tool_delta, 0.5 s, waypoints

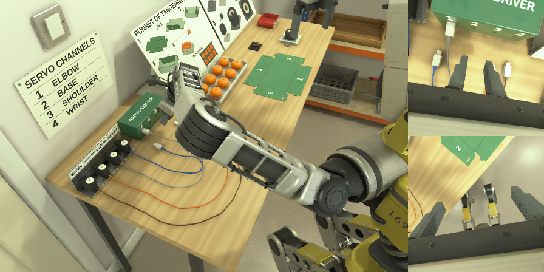R 307 431 854, 0 100 0, 89 0 45, 110. L -142 644 707, -37 90 20, 47 0 88, 28. Base. Camera 711, -3 72 69, 100 4 0

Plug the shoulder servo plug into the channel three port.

R500500500 L464542504499500502500 B500500500
